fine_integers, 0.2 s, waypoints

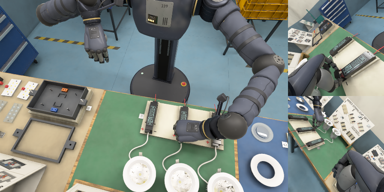R 430 -120 204, 0 0 -100, 88 48 0, 0, tips 21 44 80, 17 48 124, 6 44 74, -10 40 66, -22 39 60. L 575 243 57, 0 0 -100, -9 100 0, 13, tips 15 -27 124, 18 -66 125, 7 -44 66, -10 -40 59, -21 -40 53. Camera 805 194 698, -46 -20 -86, -34 94 -4
42965,-12029,20436,-16005,-26978,25,0,2122,4403,8028,1719,4774,12450,645,4357,7422,-1016,4011,6599,-2236,3876,5975,57460,24344,5661,-1421,31377,8,1321,1472,-2686,12390,1817,-6635,12530,662,-4379,6647,-956,-3981,5915,-2102,-3979,5321

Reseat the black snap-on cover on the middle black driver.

42965,-11996,20419,-16009,-26981,26,0,2068,4425,7987,1682,4744,12465,647,4330,7499,-1019,4010,6665,-2210,3894,6016,57347,24081,6061,-2416,31319,-1,0,1919,-5394,11485,1928,-4043,11539,663,-4481,6243,-958,-4083,5761,-2078,-4028,5218
